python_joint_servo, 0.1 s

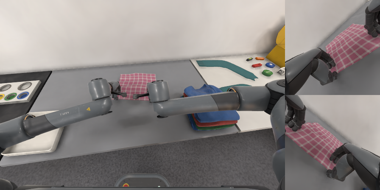R joints 67 54 -88 124 26 -76 98, 528 -45 798, 8 -1 -100, 100 1 8, 31, tips 16 24 123, 26 71 125, 6 71 125, -15 71 121. L joints 33 60 -56 127 20 -73 74, 539 144 796, 8 0 -100, -100 1 -8, 18, tips 17 -33 121, 25 -66 123, 6 -69 123, -15 -70 121. Torso joints 544. Base. Head 0 50. Camera 125 0 1295, 64 0 -76, 0 -100 0
right.servo_j([1.171, 0.943, -1.539, 2.168, 0.453, -1.322, 1.716])
right.gripper.move(0.031)
right.move_thumb(0.016, 0.024, 0.123)
right.move_index(0.026, 0.071, 0.125)
right.move_middle(0.006, 0.071, 0.125)
right.move_ring(-0.015, 0.071, 0.121)
left.servo_j([0.583, 1.055, -0.972, 2.208, 0.357, -1.274, 1.284])
left.gripper.move(0.018)
left.move_thumb(0.017, -0.033, 0.121)
left.move_index(0.025, -0.066, 0.123)
left.move_middle(0.006, -0.069, 0.123)
left.move_ring(-0.015, -0.070, 0.121)
torso.move(0.544)
base.move(0.000, 0.000, 0.000)
head.move(0.001, 0.873)

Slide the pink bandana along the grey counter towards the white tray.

right.servo_j([1.163, 0.940, -1.548, 2.163, 0.427, -1.320, 1.725])
right.gripper.move(0.003)
right.move_thumb(0.019, 0.047, 0.117)
right.move_index(0.025, 0.058, 0.121)
right.move_middle(0.006, 0.065, 0.122)
right.move_ring(-0.015, 0.068, 0.121)
left.servo_j([0.576, 1.053, -0.977, 2.204, 0.332, -1.263, 1.290])
left.gripper.move(0.000)
left.move_thumb(0.020, -0.052, 0.115)
left.move_index(0.024, -0.055, 0.121)
left.move_middle(0.006, -0.062, 0.122)
left.move_ring(-0.014, -0.066, 0.121)
head.move(0.001, 0.871)
